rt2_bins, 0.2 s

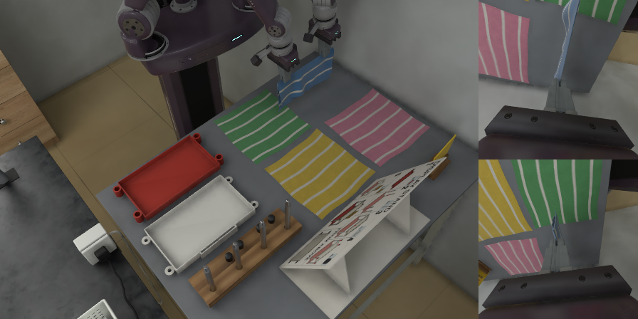R 304 152 192, -2 14 -99, -99 -11 0, 2. L 285 326 193, -2 13 -99, -99 -12 1, 2. Base. Camera 1123 -462 1122, -54 27 -80, 54 84 -8

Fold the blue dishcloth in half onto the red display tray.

0 128 128 128 128 128 128 255 128 128 128 128 128 128 255 128 128 128
